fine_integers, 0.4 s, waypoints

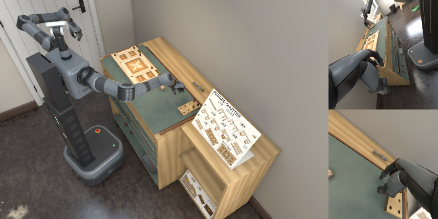R 541 -511 925, 1 0 -100, 95 -31 1, 11, tips 17 27 124, 25 65 125, 6 44 75, -13 40 67. L 368 452 1004, 0 0 -100, -17 99 0, 20, tips 17 -21 107, 26 -72 109, 6 -44 75, -13 -40 67. Base. Camera -488 -1356 2294, 47 45 -76, 69 -73 0
54112,-51095,92481,25372,18455,72,1070,1701,2726,12404,2513,6500,12502,560,4392,7462,-1311,4029,6657,36800,45217,100422,-2687,31284,-62,2024,1701,-2115,10727,2625,-7182,10887,560,-4396,7455,-1311,-4023,6663,0,0,0

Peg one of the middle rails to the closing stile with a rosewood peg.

54181,-65927,92146,27552,14966,-46,1086,1694,2679,12402,2559,6529,12516,560,4330,7451,-1327,4021,6582,36809,45237,100410,-2687,31287,-57,2008,1697,-2136,10718,2584,-7102,10881,560,-4334,7443,-1312,-4070,6656,1,-1,3
